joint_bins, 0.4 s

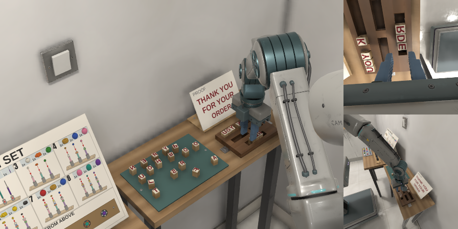R joints 28 49 -10 87 10 45 49, 538 -331 49, 0 0 -100, -100 2 0, 27. Torso joints 526. Base. Camera -171 533 1056, 59 -48 -64, -65 -76 -3

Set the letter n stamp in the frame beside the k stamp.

97 120 126 137 129 127 155 62 128 128 128 128
